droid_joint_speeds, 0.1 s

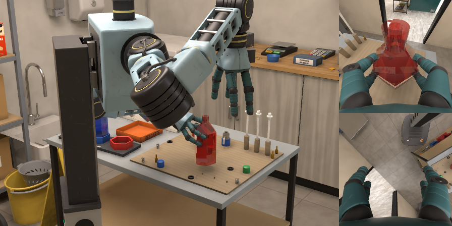R joints 108 104 -70 142 -62 115 134, 242 -340 484, 0 0 -100, 0 100 0, 112, tips 19 -66 131, 19 66 131, -19 66 131, -19 -66 131. L joints -28 4 25 109 71 -63 12, 389 270 141, 66 -53 -53, -62 -78 0, 69, tips 18 42 131, 19 -43 131, -19 -43 131, -19 42 131. Torso joints 859. Base. Camera -178 -1353 839, 24 91 -33, 97 -26 -1

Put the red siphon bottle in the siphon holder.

[0.00, 0.00, 0.00, 0.00, 0.00, 0.00, 0.00, 0.00, 0.000, 0.000, 0.000, 0.000, 0.000, 0.000, 0.000, 0.000, 0.000, 0.000, 0.000, 0.000, -0.02, 0.01, 0.01, 0.08, -0.01, -0.02, 0.07, 0.52, 0.000, 0.000, 0.000, 0.000, 0.000, 0.000, 0.000, 0.000, 0.000, 0.000, 0.000, 0.000, 0.000, 0.000, 0.000, 0.00]
